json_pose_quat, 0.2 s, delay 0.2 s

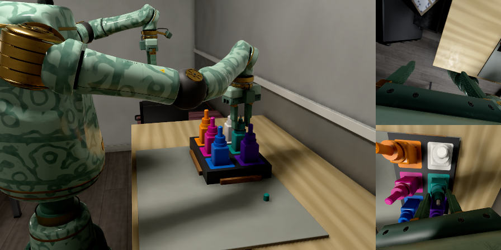R 574 -23 134, 1 0 -100, 98 21 1, 37. L 367 458 253, 1 0 -100, 0 -100 0, 110. Base. Camera 196 -868 449, 22 92 -33, 97 -24 -2
{"right": {"position": [0.574, -0.023, 0.134], "rotation": [0.003, 0.627, 0.779, 0.003], "gripper": 0.037}, "left": {"position": [0.367, 0.458, 0.253], "rotation": [0.001, 1.000, 0.000, 0.004], "gripper": 0.110}, "base": [0.000, 0.000, 0.000]}

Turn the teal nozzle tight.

{"right": {"position": [0.573, -0.022, 0.135], "rotation": [0.001, 0.223, 0.975, 0.004]}}
